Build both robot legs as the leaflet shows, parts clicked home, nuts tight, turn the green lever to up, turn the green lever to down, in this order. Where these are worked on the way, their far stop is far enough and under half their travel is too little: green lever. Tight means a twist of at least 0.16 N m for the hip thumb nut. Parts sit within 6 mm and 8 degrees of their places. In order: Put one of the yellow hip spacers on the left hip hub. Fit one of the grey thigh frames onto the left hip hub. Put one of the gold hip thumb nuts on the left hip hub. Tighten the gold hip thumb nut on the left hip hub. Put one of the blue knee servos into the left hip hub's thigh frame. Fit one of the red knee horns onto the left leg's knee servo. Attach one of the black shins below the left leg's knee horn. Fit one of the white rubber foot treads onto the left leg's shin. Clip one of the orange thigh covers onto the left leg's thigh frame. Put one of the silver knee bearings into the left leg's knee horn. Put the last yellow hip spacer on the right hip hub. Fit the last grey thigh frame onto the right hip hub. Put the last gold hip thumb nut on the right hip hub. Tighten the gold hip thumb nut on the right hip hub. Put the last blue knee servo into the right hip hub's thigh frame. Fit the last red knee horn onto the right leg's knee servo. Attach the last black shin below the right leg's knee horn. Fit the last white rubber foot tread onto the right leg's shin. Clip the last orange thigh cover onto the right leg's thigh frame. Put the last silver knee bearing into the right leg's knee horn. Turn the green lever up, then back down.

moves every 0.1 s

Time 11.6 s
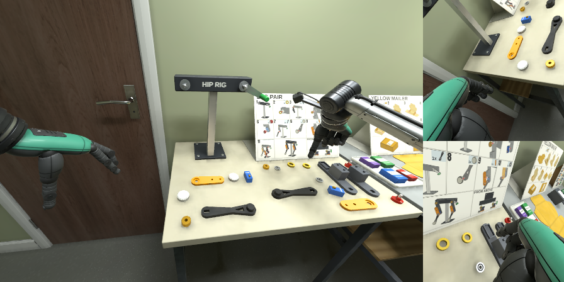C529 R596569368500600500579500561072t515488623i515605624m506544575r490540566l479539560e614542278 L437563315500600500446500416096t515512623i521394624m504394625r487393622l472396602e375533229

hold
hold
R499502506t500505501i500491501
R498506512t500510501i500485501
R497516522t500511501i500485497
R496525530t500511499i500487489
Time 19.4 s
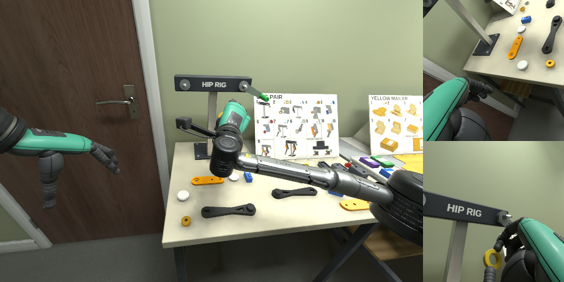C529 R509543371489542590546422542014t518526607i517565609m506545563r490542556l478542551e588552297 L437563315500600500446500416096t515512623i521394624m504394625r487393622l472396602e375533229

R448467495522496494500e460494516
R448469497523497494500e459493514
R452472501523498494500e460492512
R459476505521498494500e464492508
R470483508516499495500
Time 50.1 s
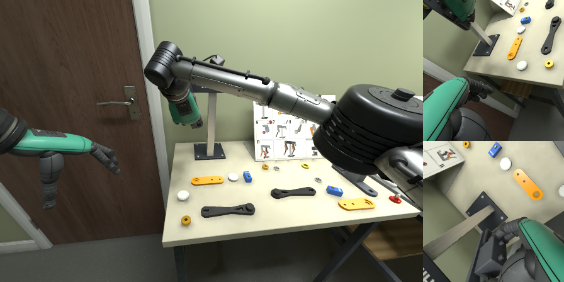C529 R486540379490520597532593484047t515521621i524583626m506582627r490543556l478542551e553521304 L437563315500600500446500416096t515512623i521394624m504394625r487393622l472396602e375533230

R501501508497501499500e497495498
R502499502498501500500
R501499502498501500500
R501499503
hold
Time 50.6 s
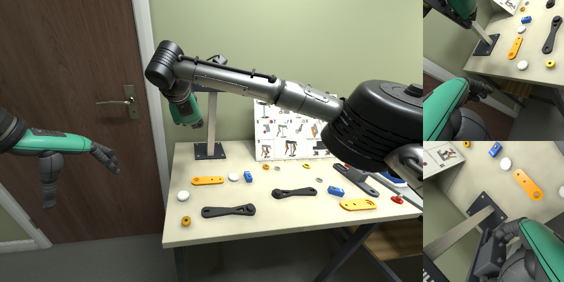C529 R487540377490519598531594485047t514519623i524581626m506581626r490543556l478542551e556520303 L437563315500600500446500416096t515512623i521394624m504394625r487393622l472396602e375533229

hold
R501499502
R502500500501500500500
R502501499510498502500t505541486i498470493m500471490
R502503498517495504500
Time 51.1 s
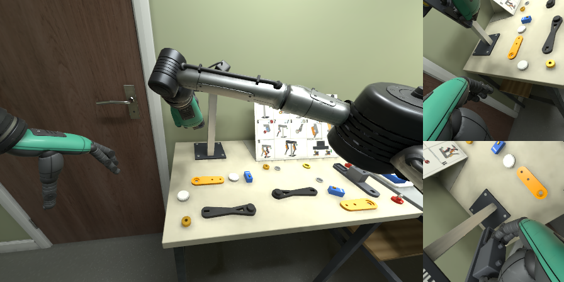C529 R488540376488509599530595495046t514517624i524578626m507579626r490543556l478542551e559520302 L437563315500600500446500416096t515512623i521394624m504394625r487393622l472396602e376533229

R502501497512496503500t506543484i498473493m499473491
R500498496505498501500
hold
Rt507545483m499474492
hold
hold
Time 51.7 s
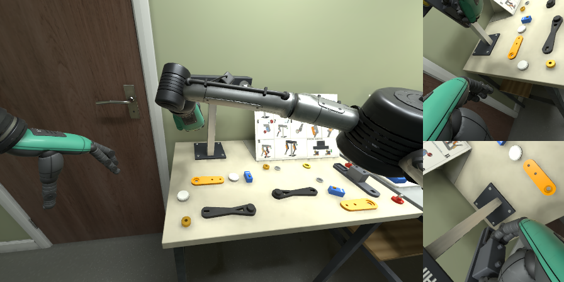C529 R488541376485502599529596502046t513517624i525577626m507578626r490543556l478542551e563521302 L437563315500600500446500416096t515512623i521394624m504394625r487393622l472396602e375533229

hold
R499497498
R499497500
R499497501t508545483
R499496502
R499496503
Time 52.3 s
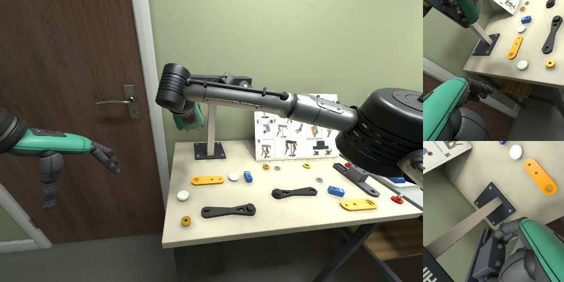C529 R488541376485502599529596503046t514517624i525578626m507579626r490543556l478542551e562522302 L437563315500600500446500416096t515512623i521394624m504394625r487393622l472396602e375533229

R499497504
R499497505
R499496505
hold
hold
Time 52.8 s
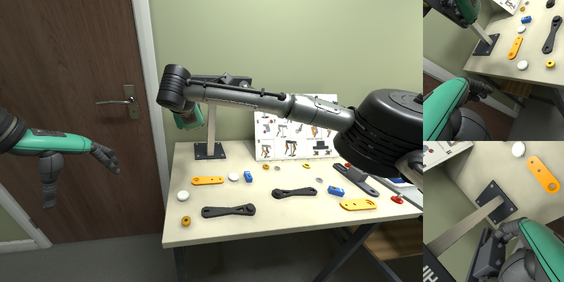C529 R487541378484501599529596504046t514518624i525579626m507580626r490543556l478542551e562522303 L437563315500600500446500416096t515512623i521394624m504394625r487393622l472396602e375533229

R499496503497501500500
R499496504495502500500t509543483i496472493
R499496505495502500500
R499497507494502499500
R500497507
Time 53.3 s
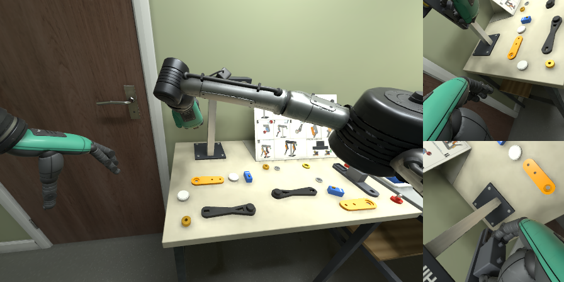C529 R487541379486507599530596497047t515519623i524581626m507581627r490543556l478542551e559522303 L437563315500600500446500416096t515512623i521394624m504394625r487393622l472396602e375533229

Rt504540486i497469492m499470489
hold
hold
R500498508495502500500
R499498510493503499500
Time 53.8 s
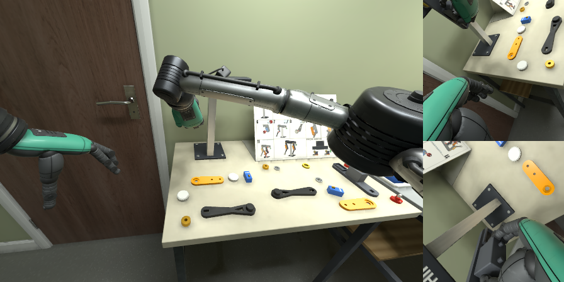C529 R487540379486509599529596496047t513520623i524581626m507582627r490543556l478542551e559521303 L437563315500600500446500416096t515512623i521394624m504394625r487393622l472396602e375533230

hold
hold
hold
R499499511494502499500
R499499512492503499500
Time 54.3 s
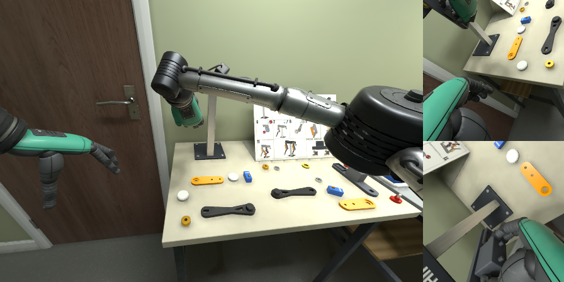C529 R487540379487512599530595493047t513520623i524582626m507582627r490543556l478542551e557521303 L437563315500600500446500416096t515512623i521394624m504394625r487393622l472396602e375533230

R499499512
hold
hold
R501499507497501499500
R502499501499501500500
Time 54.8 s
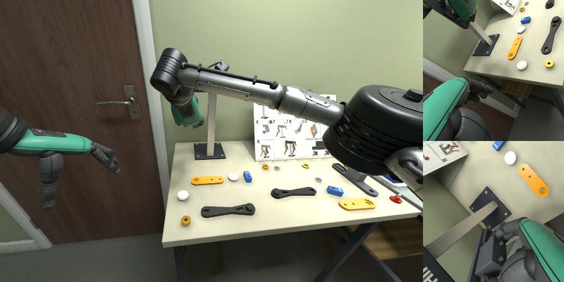C529 R487540379487513598530595492047t513521622i524582626m507583627r490543556l478542551e557521303 L437563315500600500446500416096t515512623i521394624m504394625r487393622l472396602e375533230

R501499501
hold
hold
hold
R501499501499500500500
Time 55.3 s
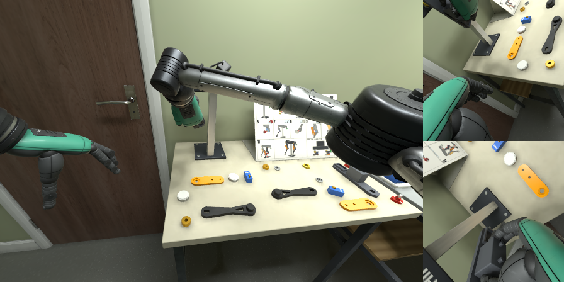C529 R487540378488513598529595491047t513520623i524581626m507582627r490543556l478542551e558521303 L437563315500600500446500416096t515512623i521394624m504394625r487393622l472396602e375533229

R502500499501500500500
R502503496508498502500
R502506494513496504500t507542484i497472493m498472490
R501504493510496503500t507544484i498474494m498474492e515502499
R501501495
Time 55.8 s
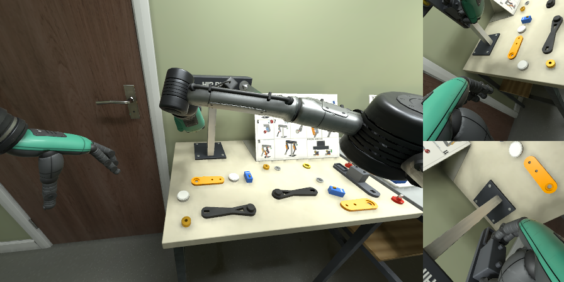C529 R488541375483498599526596507046t513516624i524577625m506578626r490543556l478542551e565523302 L437563315500600500446500416096t515512623i521394624m504394625r487393622l472396602e375533229

hold
hold
hold
hold
Rt506545484i497476494m500476493
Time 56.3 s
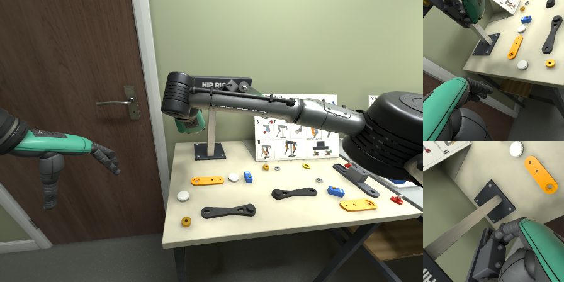C529 R488542375483498598526596507046t513516624i524576626m506577626r490543556l478542551e566523302 L437563315500600500446500416096t515512623i521394624m504394625r487393622l472396602e375533229

R499499498501500500500
R499500499
R500500501
R500500503
R499499504
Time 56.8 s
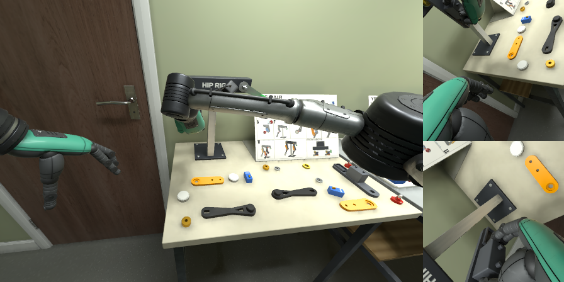C529 R488542376483497598526596508046t513516624i524577626m507578626r490543556l478542551e565523302 L437563315500600500446500416096t515512623i521394624m504394625r487393622l472396602e376533229

R499499504
R500499504t506546483
R500499503
R500499503
R500499503
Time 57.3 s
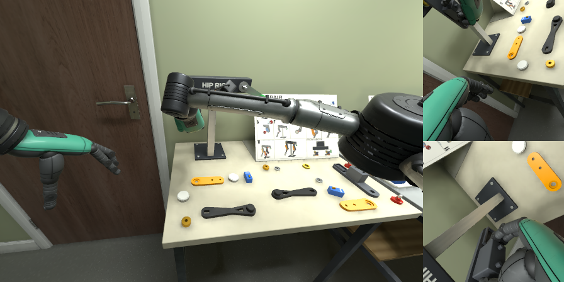C529 R488542378483497598526596508046t513516624i524577626m507578626r490543556l478542551e564523303 L437563315500600500446500416096t515512623i521394624m504394625r487393622l472396602e376533229

hold
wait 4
R501499499
hold
hold
hold
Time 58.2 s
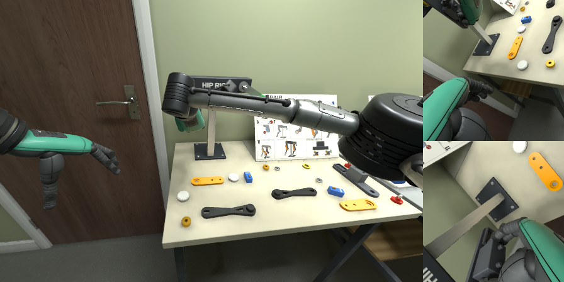C529 R488542378483497598526596508046t513516624i524577626m507578626r490543556l478542551e564523303 L437563315500600500446500416096t515512623i521394624m504394625r487393622l472396602e376533229

R500498501498500499500
R499498502496501499500
R499498503495502500500
R499498504495502499500t506544484m498476493
R499499504496501499500
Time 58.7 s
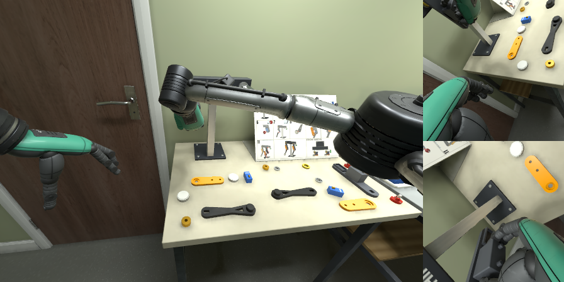C529 R487541379484503599527596501047t512517624i524577626m507579627r490543556l478542551e562523303 L437563315500600500446500416096t515512623i521394624m504394625r487393622l472396602e375533230

hold
hold
R500500505497501500500
R500499507494502499500
R499499508493502499500
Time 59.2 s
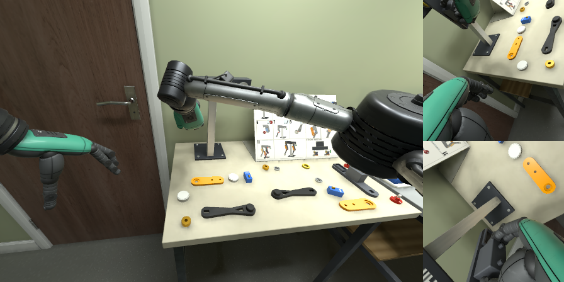C529 R487541379485506599527596498047t512517623i524578626m506580627r490543556l478542551e561522303 L437563315500600500446500416096t515512623i521394624m504394625r487393622l472396602e375533230

R499500509493502499500i498473493m500474491
hold
R500501509496502499500t507541486i497470492m499470488
hold
R499502509
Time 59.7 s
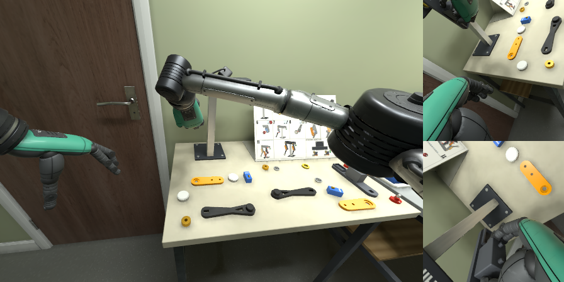C529 R487541379486510598528596494047t512518623i525579626m507580627r490543556l478542551e560522304 L437563315500600500446500416096t515512623i521394624m504394625r487393622l472396602e375533230

hold
R499501511494502499500
R499501512492503498500
hold
hold
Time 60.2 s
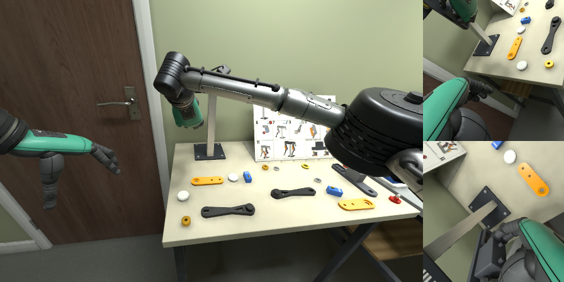C529 R487541380487513598528596491047t513518623i525579626m507580627r490543556l478542551e558522304 L437563315500600500446500416096t515512623i521394624m504394625r487393622l472396602e375533230

hold
R500501515
R499501516
R499502516
hold
hold
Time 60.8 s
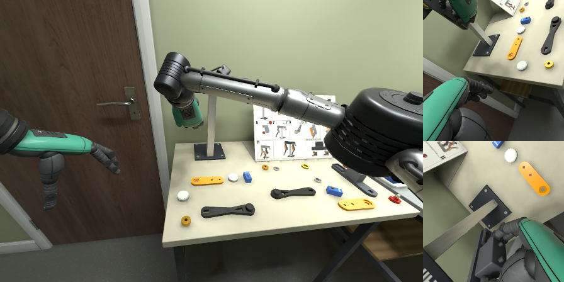C529 R487541380486512598528596492047t513519622i525580626m507581627r490543556l478542551e558522304 L437563315500600500446500416096t515512623i521394624m504394625r487393622l472396602e375533230

R501500507497501499500
R501499499499500500500
R500499499499501500500
R500498501
Ri497472493m498472490
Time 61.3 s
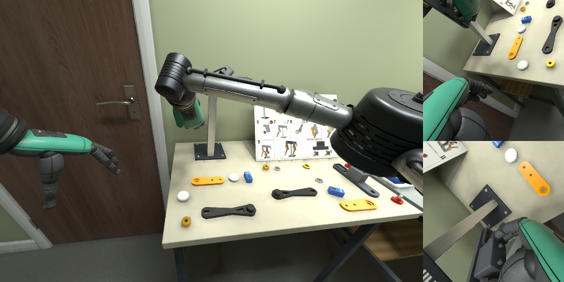C529 R488541378486510598528596494047t512518623i525578626m507580627r490543556l478542551e561522303 L437563315500600500446500416096t515512623i521394624m504394625r487393622l472396602e375533229

hold
R499498502
R499498499496501500500
R499497496494502500500
R499497495493502500500t506543485
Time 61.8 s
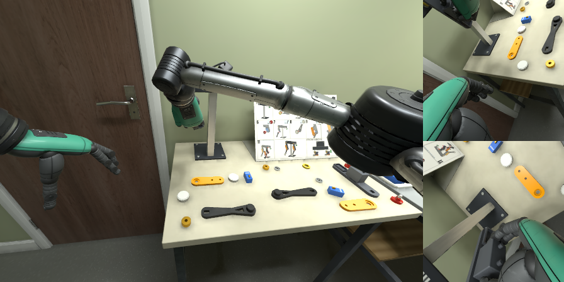C529 R487541376488516598528595488047t512517623i525577626m507579626r490543556l478542551e559521303 L437563315500600500446500416096t515512623i521394624m504394625r487393622l472396602e375533229

R499498494493502500500
R498498493494503500500
R499499493495503499500
R500499495497501499500t507546484i497475494m499476492
R500499498498500500500
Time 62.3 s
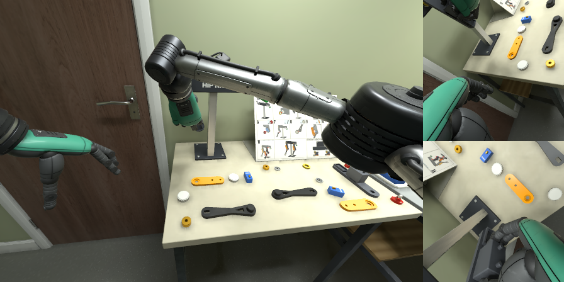C529 R487540373491525596528594479046t512515624i524576626m507577626r490543556l478542551e557520302 L437563315500600500446500416096t515512623i521394624m504394625r487393622l472396602e376533229

hold
hold
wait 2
R499500500501500501500
R499502501503501502500
R499503501
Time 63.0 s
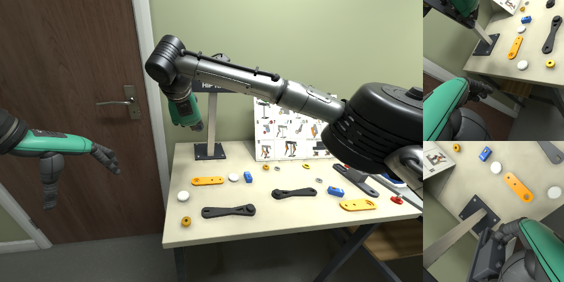C529 R487541374491523597526594480046t512515624i524576626m507577626r490543556l478542551e557520303 L437563315500600500446500416096t515512623i521394624m504394625r487393622l472396602e376533229

hold
R499499501
R500499503501500500500
R500499503
R500500503
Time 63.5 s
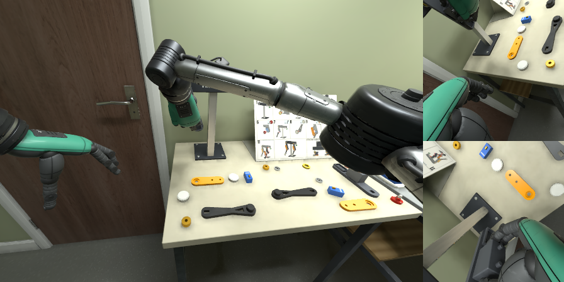C529 R487541375491522597526595481046t513515624i524576626m507577626r490543556l478542551e556521303 L437563315500600500446500416096t515512623i521394624m504394625r487393622l472396602e376533229

R499499504
R499499504
R500499503
R500500503t505546483m499477493
R500499503
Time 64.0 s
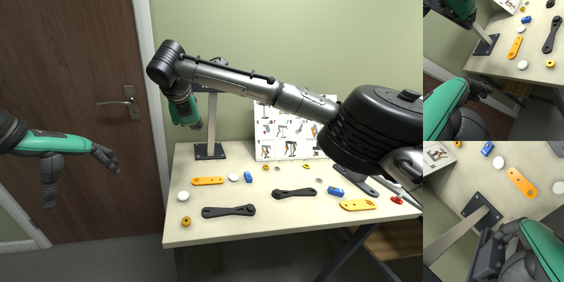C529 R486541377491522597526595481046t513515624i524576626m507577626r490543556l478542551e555521303 L437563315500600500446500416096t515512623i521394624m504394625r487393622l472396602e376533229

hold
hold
R499499503498501500500
R499499505497501499500
R499499506497501499500t506544485i497474493m498475492
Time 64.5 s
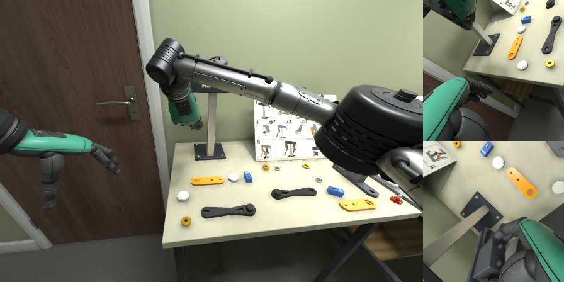C529 R486541378492523597526594479047t512517623i525577626m507579627r490543556l478542551e554521303 L437563315500600500446500416096t515512623i521394624m504394625r487393622l472396602e375533229

R499500507496501499500
R499500508496501499500
R499500509496501499500
hold
Rt507542486i497471492m499471489
